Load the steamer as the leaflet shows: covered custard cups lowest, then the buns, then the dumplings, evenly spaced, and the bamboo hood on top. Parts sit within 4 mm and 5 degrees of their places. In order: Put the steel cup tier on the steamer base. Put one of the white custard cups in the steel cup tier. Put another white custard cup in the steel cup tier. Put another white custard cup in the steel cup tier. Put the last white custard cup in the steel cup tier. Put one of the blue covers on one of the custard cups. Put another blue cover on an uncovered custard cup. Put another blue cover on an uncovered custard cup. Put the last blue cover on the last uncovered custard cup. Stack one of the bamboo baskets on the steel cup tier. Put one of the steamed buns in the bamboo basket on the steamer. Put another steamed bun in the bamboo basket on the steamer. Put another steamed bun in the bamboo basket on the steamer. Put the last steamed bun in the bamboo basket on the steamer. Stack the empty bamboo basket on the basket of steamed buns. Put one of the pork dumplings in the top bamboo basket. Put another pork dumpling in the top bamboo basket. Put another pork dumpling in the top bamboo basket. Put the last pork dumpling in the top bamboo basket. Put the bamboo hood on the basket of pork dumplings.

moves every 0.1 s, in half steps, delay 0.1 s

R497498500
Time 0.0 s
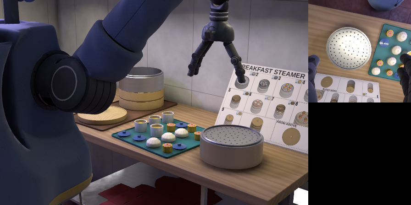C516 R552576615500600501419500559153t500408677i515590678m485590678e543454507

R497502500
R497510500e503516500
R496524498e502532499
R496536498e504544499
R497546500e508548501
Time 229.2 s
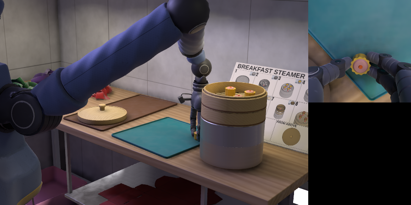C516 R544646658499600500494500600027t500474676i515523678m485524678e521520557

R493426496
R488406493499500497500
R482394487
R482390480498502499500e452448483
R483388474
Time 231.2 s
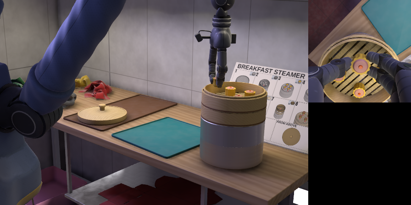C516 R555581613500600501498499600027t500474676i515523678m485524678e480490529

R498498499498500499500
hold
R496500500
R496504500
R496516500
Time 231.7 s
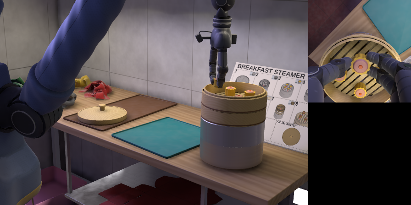C516 R555581613500600500498500600027t500474676i515523678m485524678e480490529

R496528500
R497534498
R497534498
R497528498
R496518500
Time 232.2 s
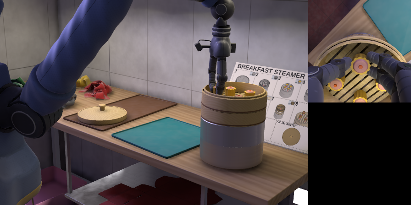C516 R555588613500600500498500600027t500474676i515523678m485524678e484494526

R496508500
R498502499
hold
hold
hold
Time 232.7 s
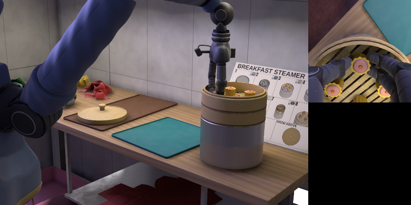C516 R555593613500600500498500600027t500474676i515523678m485524678e486495525

Rt500503499i500498499m500498499
R497494498t500499500i500499500m500499500
Rt500498500i500502500m500502500
R497492498t500497500i500503500m500503500
R498486499t500497500i500504500m500504500
R500478500503500499500
R507464500505500499500t500499500i500503500m500502500
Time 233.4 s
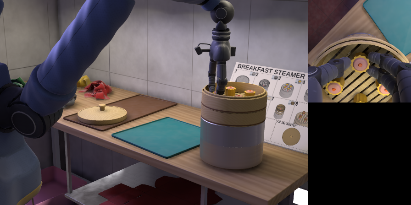C516 R555591613500600500498500600034t500471677i515526678m485527678e485495526

R519452500508500498500
R531446502509500496500
R543446502512500496500
R541454501512500496500
R535466500509500496500
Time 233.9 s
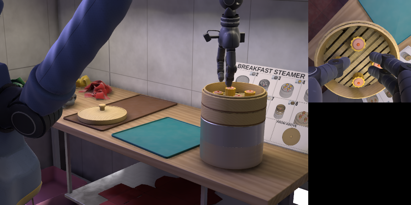C516 R563578614502600509498491600036t500470677i515528678m485528678e483494525

R523476500507500497500
R513484501504500498500
R504490500
hold
hold
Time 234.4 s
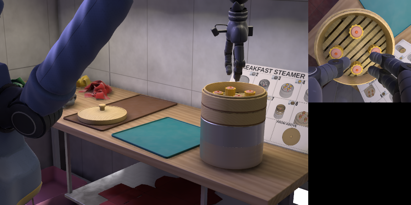C516 R568574614504599513497487599036t500470677i515528678m485528678e484494525

R495484501t500498500i500502500m500502500
R490472506
R473458519501498498500m500502500e484482516
R453454532501494498500e477478514
R434460549501490498500
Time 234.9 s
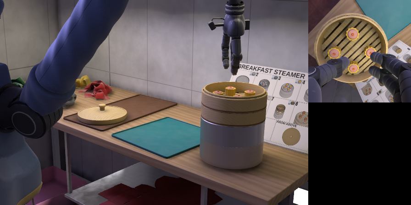C516 R565568617504599513496487599040t500468677i515530678m485530678e481491527

R422476561501486498500
R418496563501484498500
R417512565501484498500
R418524563501482498500
R419532561501480498500e521516496
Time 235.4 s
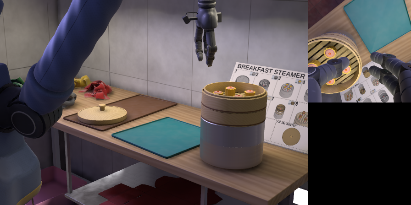C516 R544566634505599514482488598040t500468677i515530678m485530678e477489528

R419536561503480499500e530522497
R417538560504478498500e557540499
R420540560502476497500e561542506
R423540559501476498500e545526518
R419538561501478498500e531512526
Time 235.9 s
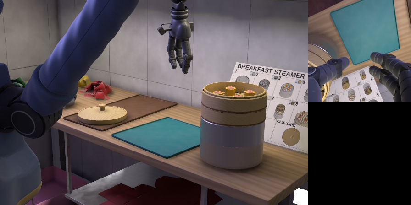C516 R523577651506599515463489592040t500468677i515530678m485530678e486494530

R418536563502476497500e546524532
R419538561502474497500e559534538
R423540559502476497500
R422538561504476498500e533510550
R419536561502474497500e547522558
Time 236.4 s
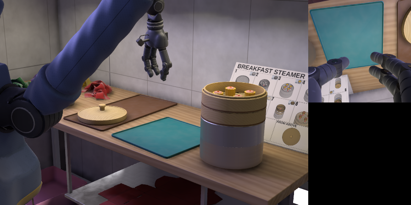C516 R502588668507598516443491582040t500468677i515530678m485530678e495496541

R421538562502474497500e543518565
R424542562501476498500
R422540561501476498500
R420540560502476497500
R422542561502478497500
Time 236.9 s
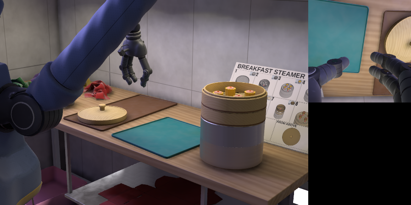C516 R481599685508598517425494566040t500468677i515530678m485530678e499494561

R425544560504478498500
R426544561504478498500
R426544561502480497500
R424544562501480498500
R425544560501482498500e500514598
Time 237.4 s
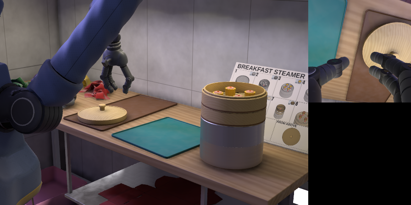C516 R461612702509598519414498551040t500468677i515530678m485530678e493488587

R430542558503484499500e526540601
R436540557503486499500e541560603
R441536549503488499500e544568598
R448532541501490498500e541572592
R458522531501494498500e533562573
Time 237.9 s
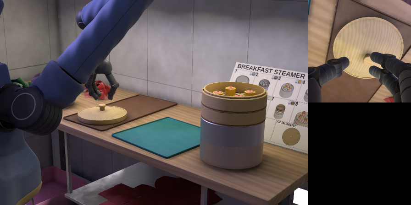C516 R443623717508598520408499539040t500468677i515530678m485530678e496497615

R471514522503496499500e526548550
R482504510e517530526
R492500502
R497498498500500500500
hold
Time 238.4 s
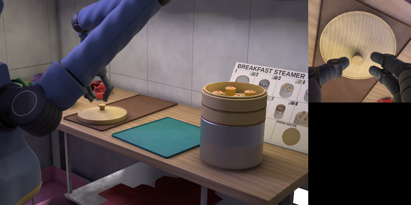C516 R438626721508597521407500536040t500468677i515530678m485530678e501507627

R497498501
R501500505e511514504
R508500510e519526507
R513510513e529540515
R517520515e526540518
R512528512e518532517
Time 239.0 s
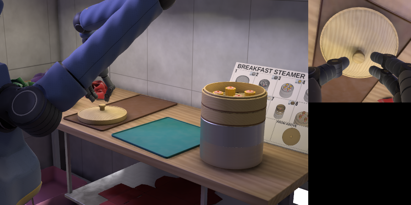C516 R440627723508597521407500536040t500468677i515530678m485530678e504511629

R502534504
R497528498
R497518498
R498508499
hold
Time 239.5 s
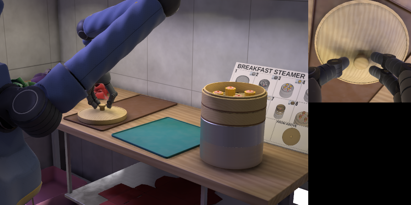C516 R442635725508597521407500536040t500468677i515530678m485530678e506516633

hold
Rt500503500i500497500m500497500
Rt500505500i500494500m500495500
Rt500505500m500495500
Rt500505500i500494500m500495500
Rt500505500i500494500m500495500
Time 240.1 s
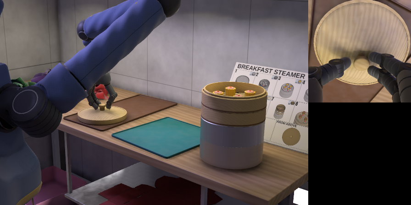C516 R442636725508597521407500536032t500472677i515526678m485527678e506516633

Rt500505500i500494500m500495500
Rt500505500i500500499m500495500
Rt500501499i500498499m500499499
Rt500505498i500495498m500496498
Rt500509497i500491498m500494498
Ri500492498
R497494498t500508497
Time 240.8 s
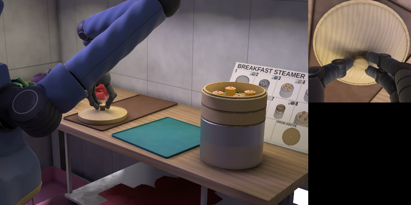C516 R442636725508597521407500536022t500477676i515521678m485522678e506516633

R497492498m500494498
R498486499
R498480499
R499466497
R502452492t500508497
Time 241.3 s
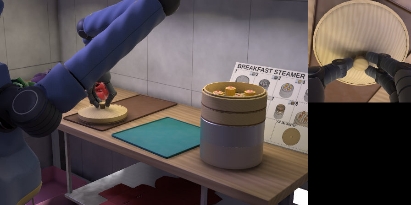C516 R442633725508597521407500536022t500477676i515521678m485521678e506515632

R517438480t500510497i500492498m500493498e515490455
R534430467t500511496i500491497m500492497
R549430453
R559434444
R561438441498502499500e535508409
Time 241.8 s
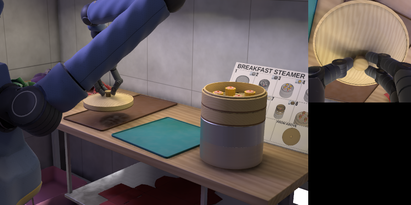C516 R451616716508597521407499536021t500477676i515521678m485521678e509511616

R564442440
R566446439498502499500
R566446439498502499500
R566446437498502499500e527522416
R567446438499504497500e524526421
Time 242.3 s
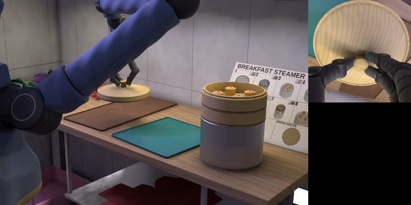C516 R470602700507597521407499537021t500477676i515521678m485521678e518514590

R565450441e520526428
R561454445e510516429
R558456446497502498500e496498425
R559456444497504498500e483486420
R559454444e476482418
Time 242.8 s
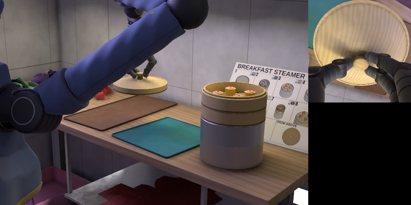C516 R486591686508597521408499539021t500477676i515521678m485521678e521518569

R563456442e470480417
R565458441499504497500e468480418
R569456439e464480420
R571458435e457478423
R572460434498504499500e445468425
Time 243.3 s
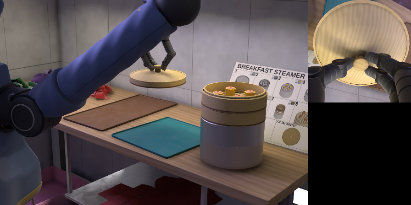C516 R506579668508597521409499541021t500477676i515521678m485521678e513514546

R572462434e431454428
R575464433e419444433
R576470431498504496500e411442442
R577476430e411446454
R578480428499504497500e439470461
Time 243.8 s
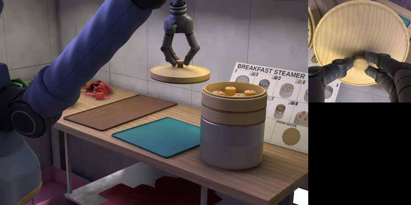C516 R527571650509598520410499543021t500477676i515521678m485521678e494502527

R578484428e472496465
R580490429e490508471
R580494429499504497500e495510476
R577494429e495508481
R575496433
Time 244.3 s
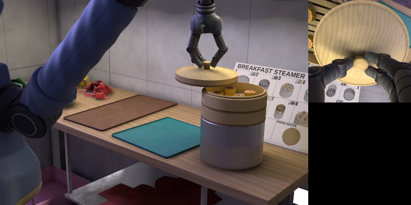C516 R549569631509597521411499545021t500477676i515521678m485521678e486499518

R574498435
R564500443499502497500
R552500452
R535498465
R521496477
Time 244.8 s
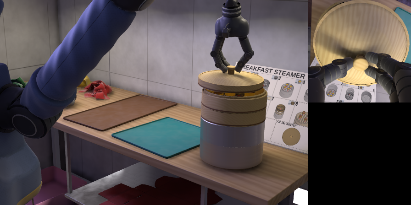C516 R567570616509597521411499546021t500477676i515521678m485521678e485501515

R509496489
hold
hold
hold
R497504498497500501500e499494509
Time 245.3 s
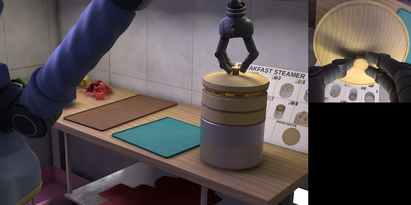C516 R569570614510597520411500546021t500477676i515521678m485521678e485501515

R497510498e496488514
R496514500499498502500e497490510
R497514498500494500500e497494505
R497508498500490500500e501500503
R497504498500486500500e506504501
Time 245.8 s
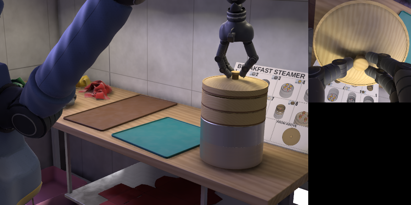C516 R569574614509598519410500544021t500477676i515521678m485521678e483498517

R498502499502488501500
R498502499502492501500
R497498498500494500500
R496498500
hold
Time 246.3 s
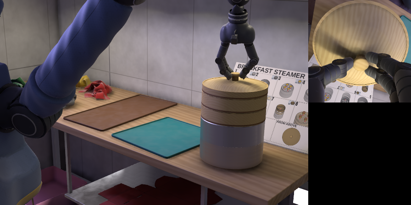C516 R569575614506598520407499535021t500478676i515521678m485521678e483498517

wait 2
Rt500506498i500495499m500496499
Rt500499500i500499500m500499500
R497496498t500498500i500502500m500501500
Rt500497500i500503500m500503500
Rt500497500i500504500m500504500
R497494498t500492500i500509500m500509500
R495482497t500484500i500516500m500516500
R491468492t500478500i500523500m500523500
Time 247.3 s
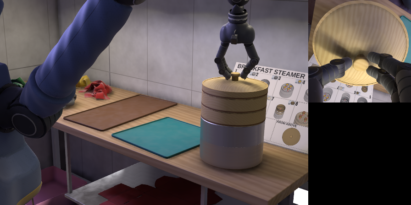C516 R569575614506598520406499535031t500473676i515525678m485526678e483498517

R478454478501498498500t500474500i500527500m500526500
R461448460504500498500t500473500i500528500m500528500
R443452440508500498500t500474500i500528499m500528500
R432464427511500497500t500475500i500523499m500523500
R430478421511500497500t500471499i500523500m500523500
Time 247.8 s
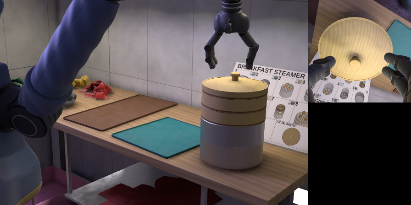C516 R561564605508597523406500535103t500436677i515562679m485562679e473497509

R430488426510500499500t500479500i500521500m500515501e437540407
R439496438508500498500e444538422
R448496450505498499500m500507499e458536438
R463500464504498500500m500505499e478530459
R477500477e491522476
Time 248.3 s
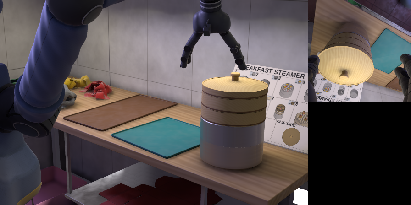C516 R546561588511594531406500535153t500408677i515590678m485586679e457507484

R487498490
hold
hold
hold
hold
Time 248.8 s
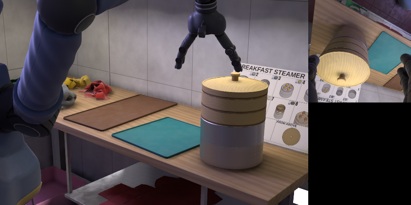C516 R542561584511594533406499535153t500408677i515591678m485591678e454510480

hold
R498498503
R500498504
hold
hold
hold
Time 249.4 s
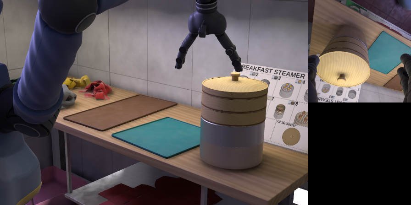C516 R542561584511594533406499535153t500408677i515591678m485591678e455510481

hold
hold
hold
hold
hold
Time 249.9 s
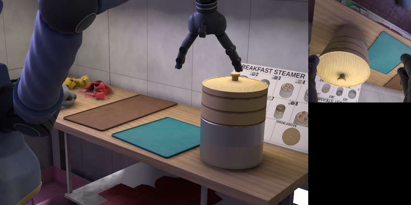C516 R542561584511594533406499535153t500408677i515591678m485591678e455510481

hold
hold
hold
hold
hold
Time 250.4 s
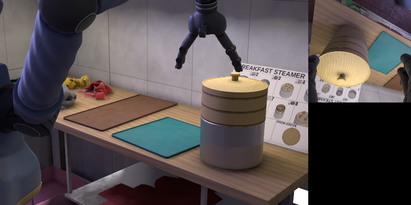C516 R542561584511594533406499535153t500408677i515591678m485591678e455510481

done
